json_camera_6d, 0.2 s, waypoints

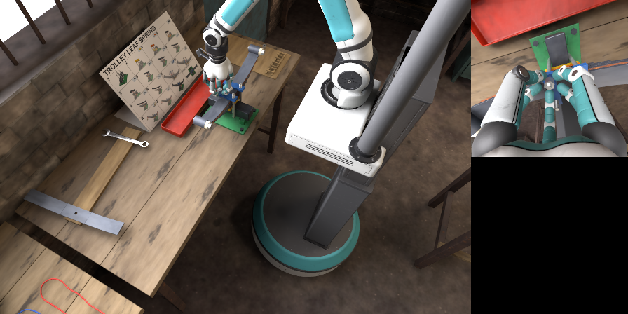R -61 -263 1235, 0 53 85, 99 11 -8, 28, tips 0 -21 146, 21 -7 147, 13 18 146, -12 18 146, -21 -7 147. Base. Camera 1923, 0 -53 -85
{"arm": {"position": [-0.061, -0.263, 1.235], "rotation": [0.138, -0.839, 0.526, 0.990, 0.115, -0.077], "gripper": 0.028, "thumb": [0.000, -0.021, 0.146], "index": [0.021, -0.007, 0.147], "middle": [0.013, 0.018, 0.146], "ring": [-0.012, 0.018, 0.146], "little": [-0.021, -0.007, 0.147]}, "base": [0.000, 0.000, 0.000]}

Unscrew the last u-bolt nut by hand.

{"arm": {"position": [-0.061, -0.263, 1.235], "rotation": [0.138, -0.839, 0.526, 0.990, 0.114, -0.078], "gripper": 0.023, "thumb": [0.000, -0.017, 0.146], "index": [0.017, -0.006, 0.147], "middle": [0.011, 0.016, 0.146], "ring": [-0.010, 0.015, 0.146], "little": [-0.017, -0.006, 0.147]}, "base": [0.000, 0.000, 0.000]}
